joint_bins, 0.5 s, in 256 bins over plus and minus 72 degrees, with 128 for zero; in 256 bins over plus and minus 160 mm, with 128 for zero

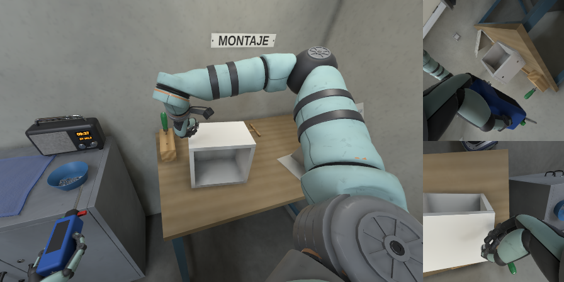R joints 108 71 -95 113 -133 102 112, 486 -300 282, 37 -81 -45, 17 53 -83, 7, tips 13 28 104, 21 48 105, 5 47 105. L joints 69 73 -106 134 -66 -49 65, 397 97 177, 94 -35 0, 35 94 0, 37, tips 16 -12 104, 17 -61 106, 4 -61 105. Torso joints 319. Base. Head -38 35. Camera 92 -54 582, 61 -50 -61, -61 -79 3

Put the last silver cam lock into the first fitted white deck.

127 75 109 80 106 152 167 0 128 128 128 128 128 128 128 128 128 128 128 128 129 128 128 127 69 128 128 128 128 128 128 128 128 128 127 128 128 128 128 128
